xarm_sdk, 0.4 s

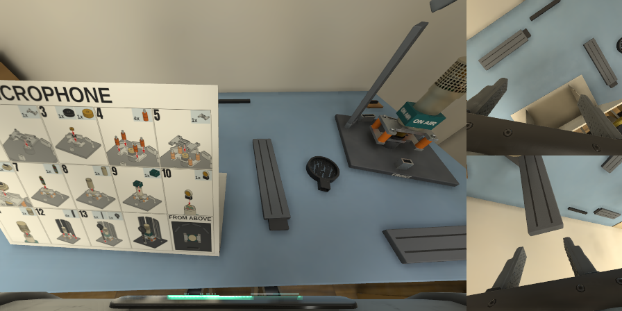R 538 -406 321, 53 46 -71, -64 76 1, 59. L 464 197 361, 18 -18 -97, -71 -70 0, 110. Base. Head 0 50. Camera 117 0 358, 64 0 -77, 0 -100 0
right.set_servo_cartesian([537.6, -405.6, 321.1, 178.9, 44.4, -140.6])
right.set_gripper_position(456)
left.set_servo_cartesian([464.1, 196.8, 360.5, -179.8, -15.0, -45.3])
left.set_gripper_position(850)
base.move(0.0, 0.0, 0.0)
head.move(0.0, 49.9)

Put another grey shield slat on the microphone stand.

right.set_servo_cartesian([537.4, -405.7, 354.6, 178.9, 44.4, -140.6])
left.set_servo_cartesian([464.0, 196.8, 360.8, -179.8, -15.0, -45.3])
